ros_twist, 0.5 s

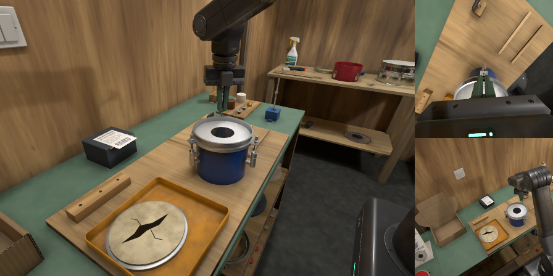R 587 -156 982, 0 0 -100, -73 -69 0, 4. Base. Camera 269 395 1230, 48 -72 -49, -82 -57 2

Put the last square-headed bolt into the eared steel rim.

twist: {linear: {x: 0.000, y: 0.001, z: -0.024}, angular: {x: 0.00, y: 0.00, z: 0.00}}
gripper: {position: 0.001}
cmd_vel: {linear: {x: 0.000, y: 0.000}, angular: {z: 0.000}}
